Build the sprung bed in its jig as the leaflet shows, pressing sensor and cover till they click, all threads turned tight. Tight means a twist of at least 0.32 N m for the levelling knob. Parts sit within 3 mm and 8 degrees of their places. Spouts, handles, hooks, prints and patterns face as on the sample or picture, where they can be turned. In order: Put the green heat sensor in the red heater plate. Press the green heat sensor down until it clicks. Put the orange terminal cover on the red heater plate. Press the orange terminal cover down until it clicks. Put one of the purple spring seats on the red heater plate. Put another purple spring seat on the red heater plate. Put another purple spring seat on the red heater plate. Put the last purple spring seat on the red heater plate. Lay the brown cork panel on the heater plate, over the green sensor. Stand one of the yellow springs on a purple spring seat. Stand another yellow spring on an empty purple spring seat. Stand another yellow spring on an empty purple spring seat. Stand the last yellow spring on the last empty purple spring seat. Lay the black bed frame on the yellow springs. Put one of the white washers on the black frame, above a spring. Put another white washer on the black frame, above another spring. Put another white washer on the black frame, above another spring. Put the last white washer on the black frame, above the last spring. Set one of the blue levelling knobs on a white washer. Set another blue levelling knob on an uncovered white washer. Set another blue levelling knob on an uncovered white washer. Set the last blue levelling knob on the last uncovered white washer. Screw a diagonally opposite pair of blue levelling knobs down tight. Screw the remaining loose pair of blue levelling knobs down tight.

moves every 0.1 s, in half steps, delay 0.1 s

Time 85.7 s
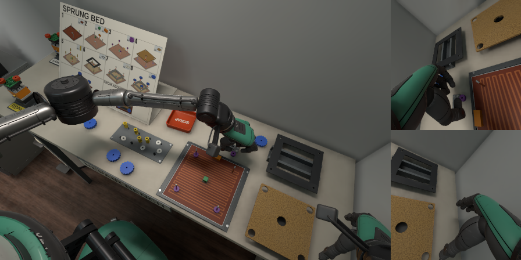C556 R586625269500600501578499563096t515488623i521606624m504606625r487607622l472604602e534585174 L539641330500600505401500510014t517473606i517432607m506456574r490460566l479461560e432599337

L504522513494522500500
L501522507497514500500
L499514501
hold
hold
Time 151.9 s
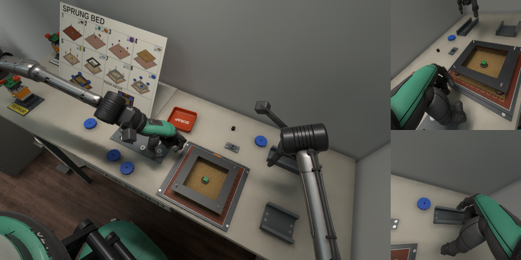C556 R569626321496600501578503563058t515497624i515597625m506544574r490540566l478539560e543587220 L489641325515593468409501459019t517478606i517432608m506457574r490460566l479461560e379583355

L491506508513536505500t500498499i500502499m500500499r500500499l500500499
R501500499 L491506508511536503500t500498500i499500500m500499500
L491504508513536502500t500499500i500502500
L490504507514536501500i500499500m500500501
L490504507513536499500e503498500
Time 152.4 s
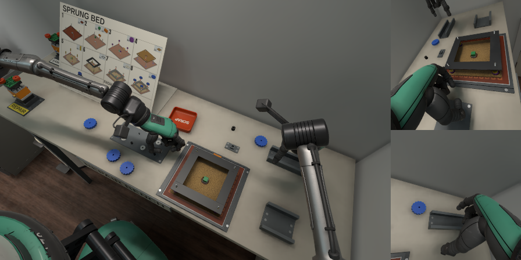C556 R571626323500600500578500563058t515497624i515597625m506544574r490540566l478539560e543586221 L486642327503597476400501490014t517474606i517433608m506456574r490460566l478461559e379582355

L488504508511536500500i500499500
L490504510513536499500
L491506508513536499500
L490506507511538498500
L488504508512538495500
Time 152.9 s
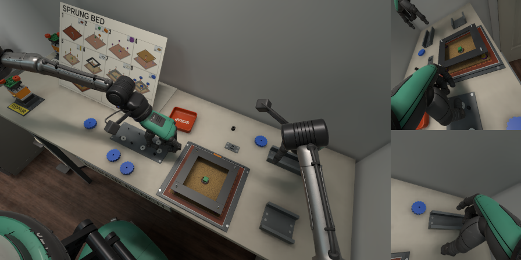C556 R571626323500600501578500563058t515497624i515597625m506543574r490540566l478539560e543587221 L483644330497599488403500523014t517474606i517432608m506457575r490460566l478461559e380583355

L488504508512536495500
L490504507512532495500
L491504505509530495500
L491502505507524496500
L493502504506516497500
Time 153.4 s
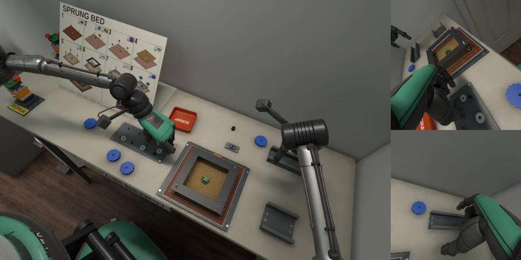C556 R571626323500600501578500563058t515497624i515597625m506544574r490540566l478539560e543587221 L481645332500600498415501552014t517474606i517432608m506457575r490460566l478461559e379586355

L497502503501508499500
hold
L500500500500500500500
hold
hold
